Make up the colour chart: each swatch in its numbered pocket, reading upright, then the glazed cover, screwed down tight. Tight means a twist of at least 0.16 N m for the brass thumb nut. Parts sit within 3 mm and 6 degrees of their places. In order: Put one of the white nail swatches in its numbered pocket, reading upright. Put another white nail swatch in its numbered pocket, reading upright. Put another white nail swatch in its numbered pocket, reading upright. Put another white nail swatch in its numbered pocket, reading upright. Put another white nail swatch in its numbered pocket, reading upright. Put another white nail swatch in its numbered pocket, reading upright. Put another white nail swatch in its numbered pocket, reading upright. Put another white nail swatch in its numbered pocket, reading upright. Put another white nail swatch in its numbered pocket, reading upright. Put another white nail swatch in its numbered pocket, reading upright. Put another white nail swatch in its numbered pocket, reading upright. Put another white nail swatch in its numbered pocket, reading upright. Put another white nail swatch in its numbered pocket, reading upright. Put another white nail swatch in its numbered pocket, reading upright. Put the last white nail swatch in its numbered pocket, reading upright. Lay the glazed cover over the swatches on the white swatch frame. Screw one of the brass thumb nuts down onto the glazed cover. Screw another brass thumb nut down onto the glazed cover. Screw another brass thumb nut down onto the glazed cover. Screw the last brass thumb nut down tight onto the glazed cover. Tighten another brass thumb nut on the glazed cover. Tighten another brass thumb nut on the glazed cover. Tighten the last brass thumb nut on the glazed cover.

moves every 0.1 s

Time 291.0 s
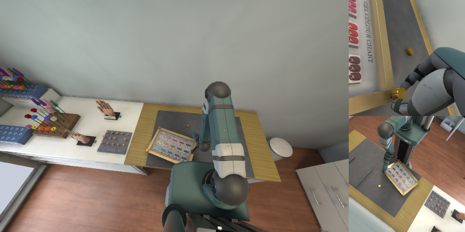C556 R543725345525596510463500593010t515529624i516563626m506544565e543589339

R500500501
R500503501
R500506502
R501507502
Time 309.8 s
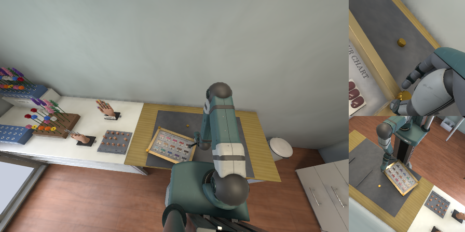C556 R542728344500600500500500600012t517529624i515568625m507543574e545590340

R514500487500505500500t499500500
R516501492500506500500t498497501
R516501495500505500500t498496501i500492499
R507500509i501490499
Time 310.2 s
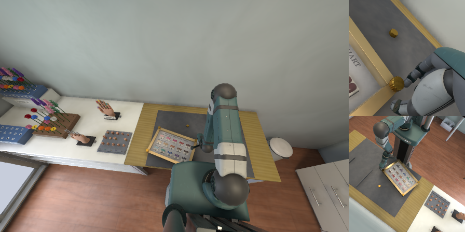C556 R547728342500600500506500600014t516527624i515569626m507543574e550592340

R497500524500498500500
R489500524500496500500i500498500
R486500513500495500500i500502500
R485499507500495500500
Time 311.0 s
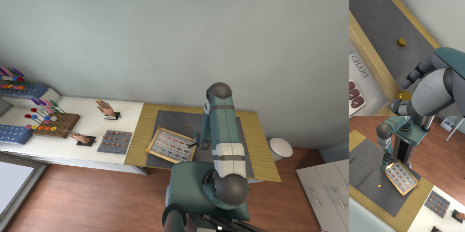C556 R542728344500600500500500600012t517529624i516569625m507543574e545590340

R514500487500505500500t499500500
R515500492499505500500t498497501
R516500495499505500500t498496501i500492499
R508500509500502500500i500490499
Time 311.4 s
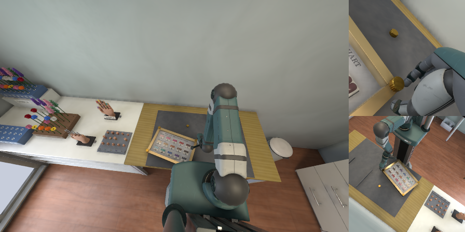C556 R547728342500600500506500600015t516527624i515570626m507543574e550591340

R497500524500498500500i500491499
R488500524500496500500i499498500
R486500513500495500500i500501500
R485500507500495500500i500502500
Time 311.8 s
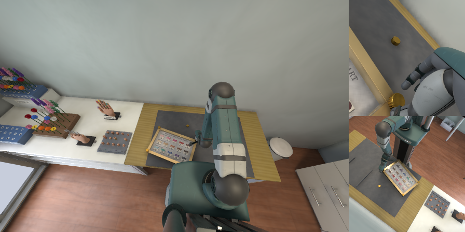C556 R543728349500600500501500600022t511518625i515566625m507543574e547589340

R485500505500496500500t505509499i500502500
R493499492t507513499
R503499477501501500500t504514498
R512500477501504500500
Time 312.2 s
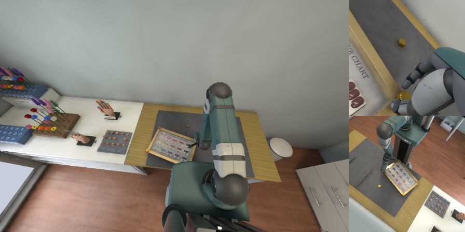C556 R541728345500600500499500600012t517528624i515567625m507543574e545590339

R515501487500505500500t499500500
R516501492499506500500t498497501
R515500495499505500500t498496501i500492499
R507500509500502500500i501490499
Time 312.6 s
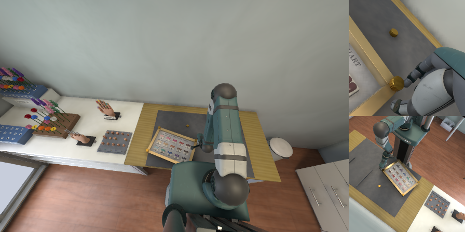C556 R547728342500600500506500600014t516527624i515570626m507543574e550591340

R497500525500498500500i501492499
R489500524500496500500i500498500
R486499513500495500500i500501500
R484499507500495500500i500502500
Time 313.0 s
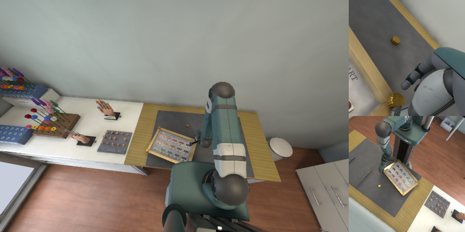C556 R543728349500600500501500600022t510518625i515566625m507543574e547589340

R485500505501496500500t506509499i500502500
R493500492t507513499
R503500477500501500500t504514498
R511500477500504500500t502509498
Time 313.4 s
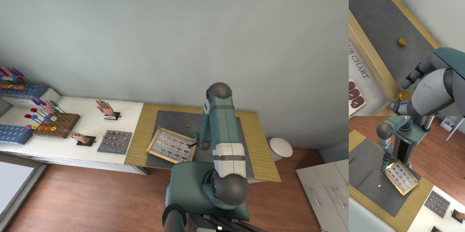C556 R542728344500600500499500600012t517529624i515568626m507543574e545590340

R515500487500505500500t499500500
R517501495500506500500t498497501
R518500497499506500500t498496501i500492499
R512500498500504500500i500491499
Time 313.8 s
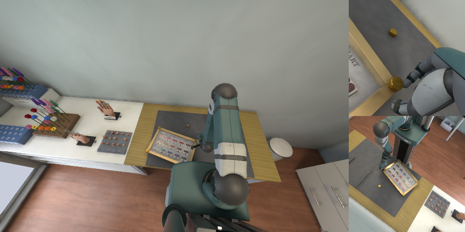C556 R548728342500600500507500600013t516528624i515568626m507543574e551591340

Rt499498500
Ri500499500
Ri500502500
Ri500502500
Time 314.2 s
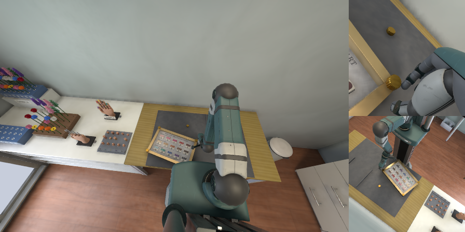C556 R548728342500600500507500600014t515526624i515566625m507543574e552592340

hold
R500495501t500495500i500506500
R500488503i500505500
R498481511500498499500
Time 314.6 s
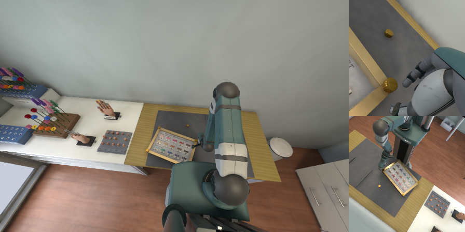C556 R548725343500600500507500600020t515522624i515571625m507543574e552589339

R496479524500495498500
R493483541500492497500
R491492555500490495500
R489498564501489495500
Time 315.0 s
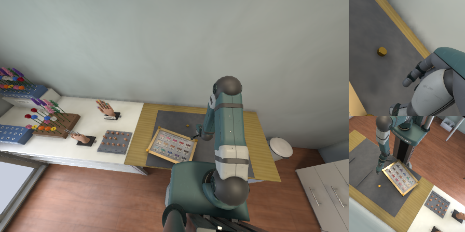C556 R546720361506600501495499600021t515521624i515572625m507543574e549579335

R489500566501489494500
R489499566501489494500
R488499567501489494500
R488500567501490495500
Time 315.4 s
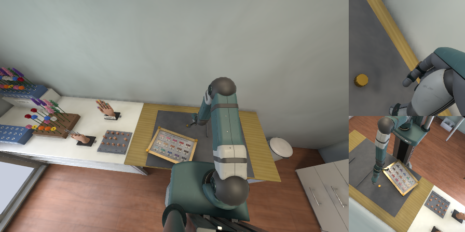C556 R541720388513599503480499598021t515521624i515572625m507543574e544581336

R488500566502491495500
R488500565502491495500
R489500566502491494500
R489500564502491494500
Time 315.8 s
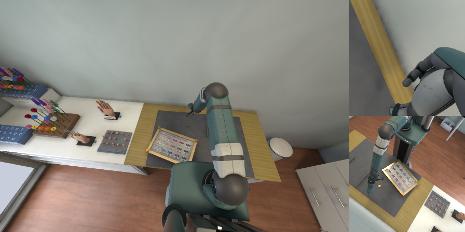C556 R536720415520598507467500594021t515521624i515572625m507543574e542590340

R490500561502492495500
R491500550502493496500
R494500535502495497500
R496501520
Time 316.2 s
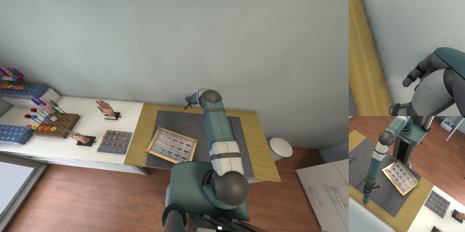C556 R533719434525596511459501591021t515521624i515572625m507543574e540603342

hold
hold
hold
hold
